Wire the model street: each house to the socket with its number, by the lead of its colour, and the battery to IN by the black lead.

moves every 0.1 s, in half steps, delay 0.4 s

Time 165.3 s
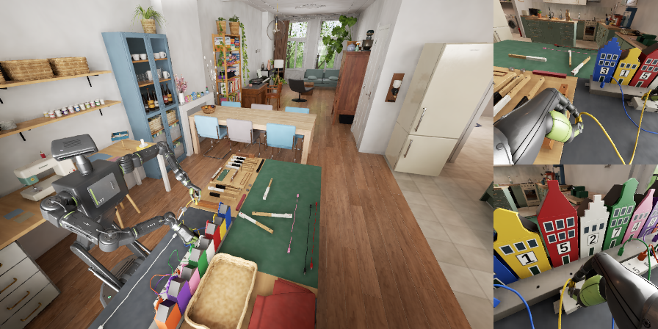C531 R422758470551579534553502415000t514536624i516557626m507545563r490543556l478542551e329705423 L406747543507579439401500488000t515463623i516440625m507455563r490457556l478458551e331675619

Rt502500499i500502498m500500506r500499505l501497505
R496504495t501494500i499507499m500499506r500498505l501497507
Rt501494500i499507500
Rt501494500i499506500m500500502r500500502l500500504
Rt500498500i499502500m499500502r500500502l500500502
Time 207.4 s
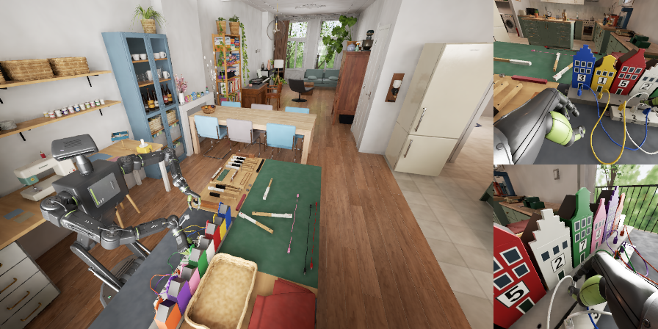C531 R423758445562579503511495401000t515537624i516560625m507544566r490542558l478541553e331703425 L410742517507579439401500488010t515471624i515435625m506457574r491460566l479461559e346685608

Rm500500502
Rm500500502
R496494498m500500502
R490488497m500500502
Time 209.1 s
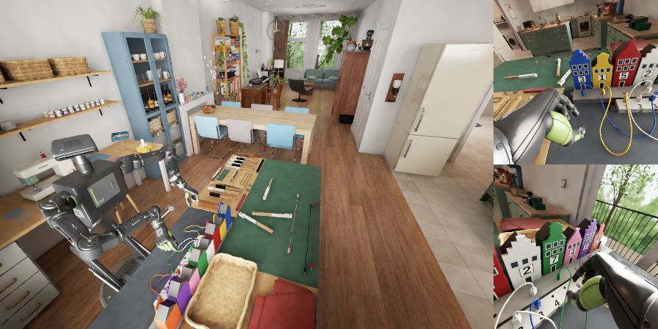C531 R398737436542591496527484405011t515528624i516566625m506543574r490540566l478539559e325691403 L407734518507592462400506496011t515471624i515435625m506457574r491460566l479461559e349680607

R441474458472478545500e488432479 L481476505552512492500
R441474455472476545500 L481478505552512492500
R438476454472476545500e488406492 L478482505552512495500
R438474457472478545500e491390505 L478478505551512493500
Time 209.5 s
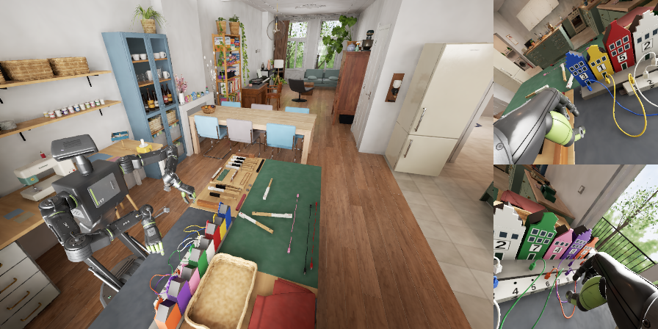C531 R384732426512597480550476417011t515528624i516566625m506543574r490540566l478539559e322682395 L403729521510600499401510508011t515471624i515435625m506457574r491460566l479461559e356675600

R440474456472478545500e486422501 L479478506552512492500
R438478457472478545500e480460491 L478482507552512492500
R441478458472478542500e480470491 L481482505548512493500e522470441
R447482463476482537500e484476492 L482484504542510495500e515456445
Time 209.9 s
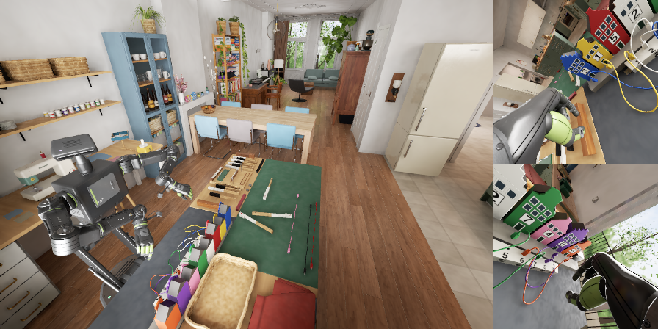C531 R371726415487590459571480433011t515528624i516566625m506543574r490540566l478539559e319666391 L400724523516592535403509521011t515471624i515435625m506457574r491460566l479461559e364671589

R459486471482486529500 L487486506535508496500e510456449
R472490481488490520500 L489490506523506497500e505468468
R483492491492494512500 L492496503512502499500e503482478
L497498502504500499500
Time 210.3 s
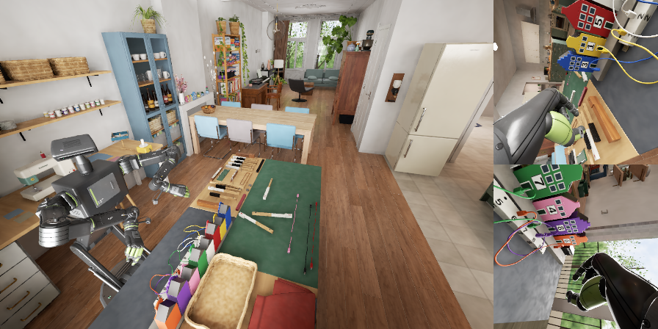C531 R357721405469572437586493450011t515528624i516566625m506543574r490540566l478539559e315653390 L396720526524573564405503532011t515471624i515435625m506457574r491460566l479461559e369666577

hold
L498498501
hold
hold
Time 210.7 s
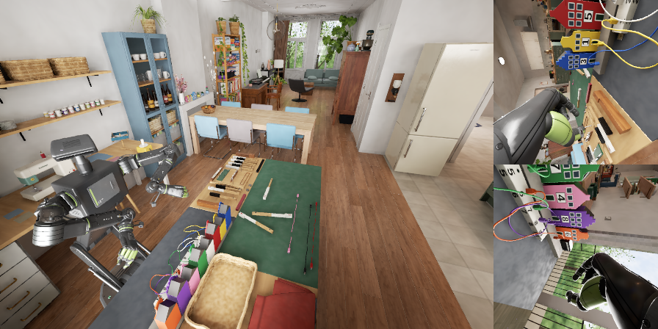C531 R352719400465562429590500456011t515528624i516566625m506543574r490540566l478539559e312650389 L394718526528562573407500536011t515471624i515435625m506457574r491460566l479461559e371658570

hold
hold
R500500503 L498500501
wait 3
B500501500
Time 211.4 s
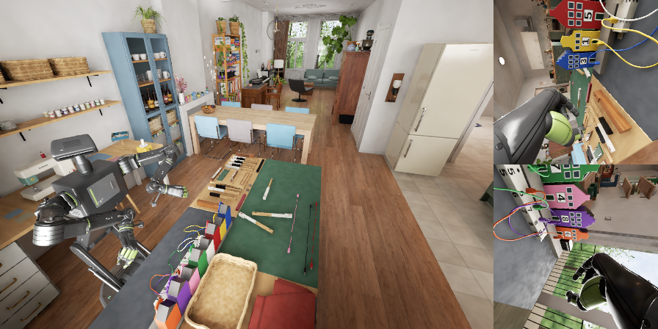C531 R352719400465562429590500456011t515528624i516566625m506543574r490540566l478539559e312650389 L394718527528562573407500536011t515471624i515435625m506457574r491460566l479461559e371658570

B500503500
B500506500
B499510500
B499513500
B499517500
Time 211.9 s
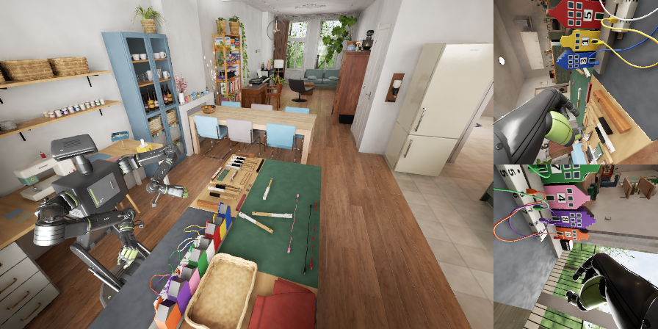C531 R352719401465562429590500456011t515528624i516566625m506543574r490540566l478539559e313650389 L394718527528562574407500536011t515471624i515435625m506457574r491460566l479461559e371658570

L498498504 B499520500
B499523500
B499526500
B498529500
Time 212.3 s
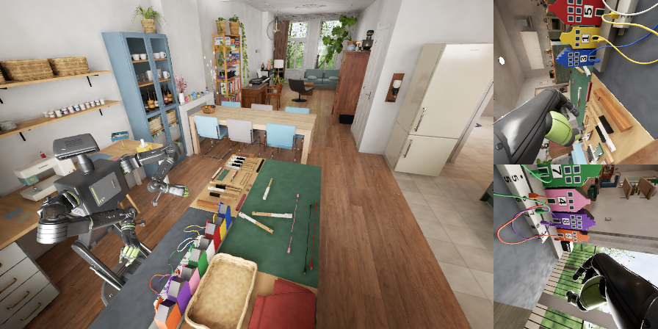C531 R353720404465562430590500456011t515528624i516566625m506543574r490540566l478539559e314650393 L395718530528562574407500536011t515471624i515435625m506457574r491460566l479461559e372658573

B498532500
B498535500
B498538500
B498540500
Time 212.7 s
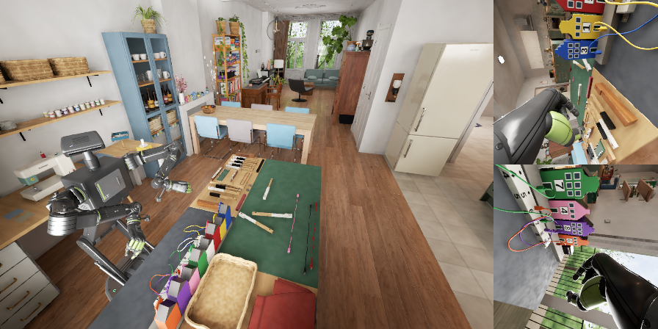C531 R356719414465562430590500456011t515528624i516566625m506543574r490540566l478539559e316650402 L398718540528562574407500536011t515471624i515435625m506457574r491460566l479461559e374658583

B498543500
B498546500
B497549501
B497551501
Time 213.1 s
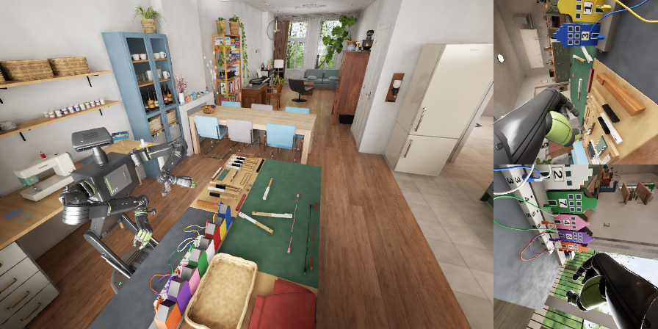C531 R360719428465562430590500456011t515528624i516566625m506543574r490540566l478539559e320650417 L402718554528562574407500536011t515471624i515435625m506457574r491460566l479461559e378658597

B497553500
B497555500
B497557500
B497559500
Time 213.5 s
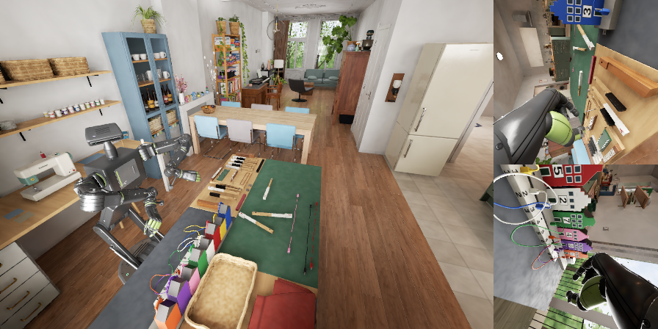C531 R365720447465562430590500456011t515528624i516566625m506543574r490540566l478539559e325650436 L407718573528562574407500535011t515471624i515435625m506457574r491460566l479461559e383658616

B497561500
B496563500
B496564500
B497565500
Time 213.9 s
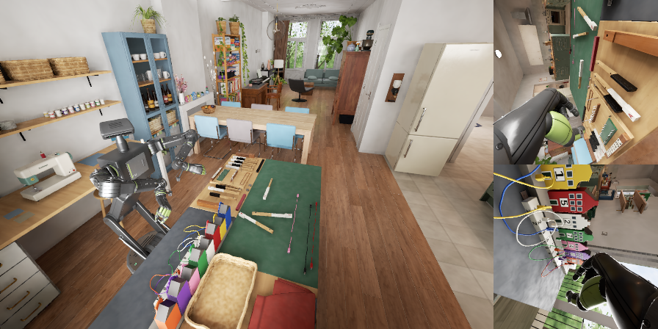C531 R372719470465562429590500456011t515528624i516566625m506543574r490540566l478539559e332650459 L413718596528562574406500535011t515471624i515435625m506457574r491460566l479461559e390658639

B497567500
B496568500
B496569500
B496569501
